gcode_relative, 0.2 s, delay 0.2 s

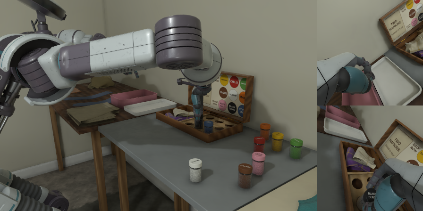R 716 -276 93, 1 1 -100, 68 73 2, 34, tips 21 30 153, 30 83 155, 6 85 154. L 646 277 206, 8 -1 -100, -98 17 -8, 0, tips 44 -96 117, 41 -136 150, 8 -50 80. Base. Camera -131 -1148 497, 56 78 -28, 81 -59 -4

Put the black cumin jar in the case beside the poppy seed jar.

T1 G91 G1 X0.1 Y-0.2 Z-6.0 A0.0 B0.0 C0.0 S18.5
